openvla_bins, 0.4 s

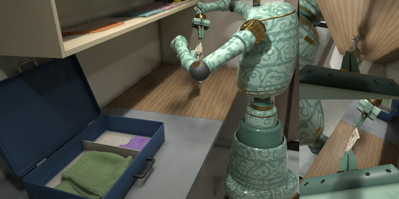R 326 -400 1858, -6 95 -30, -97 -13 -20, 2. L 262 -206 1725, 50 45 74, -80 -9 59, 2. Base. Camera 748, -9 -92 -39

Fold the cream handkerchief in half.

130 147 119 106 172 127 12 119 120 95 92 108 148 0 128 128 128
